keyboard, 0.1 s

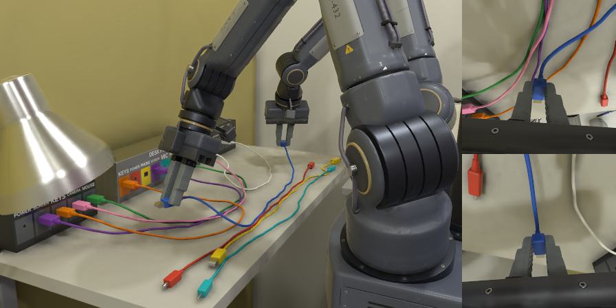R 145 284 1258, -2 91 42, -100 0 -5, 15. L -105 277 777, -32 91 -28, 65 -1 -76, 15. Base. Camera 345, 0 25 97, 100 0 0

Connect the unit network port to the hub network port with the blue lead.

R> a10 r3 w1 q3 x15 L> d5 r5 w22 e4 x15
